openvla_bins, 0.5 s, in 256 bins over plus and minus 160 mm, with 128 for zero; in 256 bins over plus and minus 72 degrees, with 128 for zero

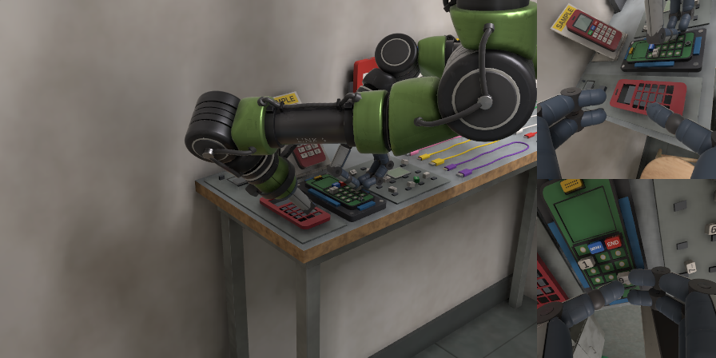R 165 16 1149, 2 93 36, 90 -17 40, 3, tips 0 -11 129, 12 11 131, -12 8 130. L 26 3 1052, 20 11 97, 69 68 -22, 40, tips 0 29 130, 12 -28 131, -12 -28 131. Base. Camera 534, -3 -90 -42

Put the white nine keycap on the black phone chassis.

128 129 128 128 128 128 21 128 123 129 128 133 129 128 131 128 128 128 128 128 128 128 81 128 128 128 128 128 128 128 128 128 128 128 128
